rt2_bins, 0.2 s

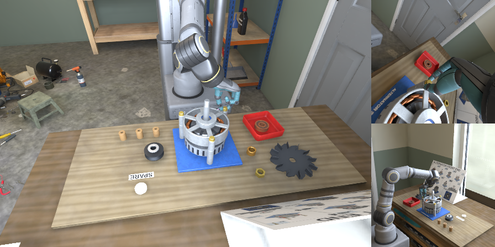R 418 61 130, 0 0 -100, -3 100 0, 3, tips 13 28 105, 13 50 105, 5 36 62. Base. Camera 913 -127 527, -74 10 -67, 14 99 -1

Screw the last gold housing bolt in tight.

0 128 129 128 128 128 56 255 128 133 125 129 123 125 128 128 126 128 128 128
